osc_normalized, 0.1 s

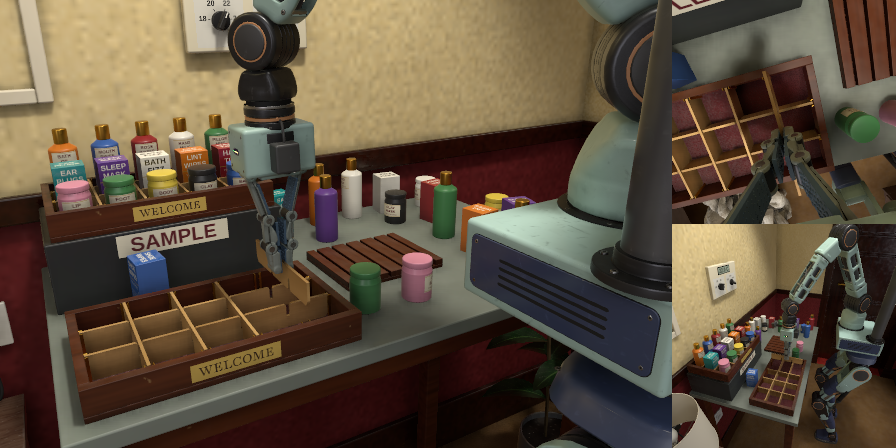R 350 268 897, 0 -1 -100, 0 -100 1, 3. Base. Camera -311 536 1192, 83 -45 -33, -48 -88 -2

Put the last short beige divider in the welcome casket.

[-0.004, 0.005, -0.006, 0.000, 0.000, 0.000, 1.00, 0.000, 0.000, 0.000]
